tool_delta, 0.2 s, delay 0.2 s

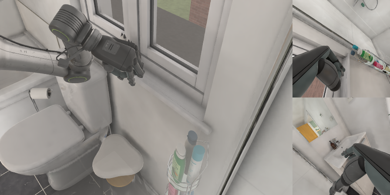R -272 638 -391, 84 38 -38, -40 -5 -92, 114, tips 18 -13 147, 25 124 148, 5 125 149, -15 125 145, -33 123 122. L -47 484 573, 30 92 24, -88 18 44, 0, tips 25 -53 95, 21 -56 148, 7 -52 88, -12 -48 79, -26 -46 71. Camera 1593, 0 69 72, 100 1 0

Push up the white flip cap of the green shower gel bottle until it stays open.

R500501500500500500500 L563467529517477526500t500500500i500499501m501501501r500500500l500500501
